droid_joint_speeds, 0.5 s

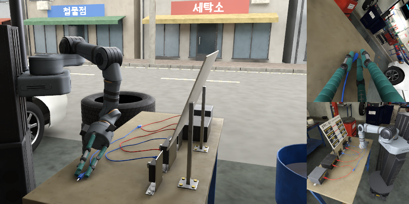R joints -40 104 90 100 78 -84 122, 175 -385 22, -45 -79 -42, -20 -37 91, 27. Torso joints 857. Base. Camera 154 -1252 461, 29 93 -23, 95 -30 1

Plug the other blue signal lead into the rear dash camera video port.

[0.00, 0.00, 0.02, -0.02, 0.00, 0.00, 0.00, 1.00, 0.000, 0.000, 0.000, 0.000]
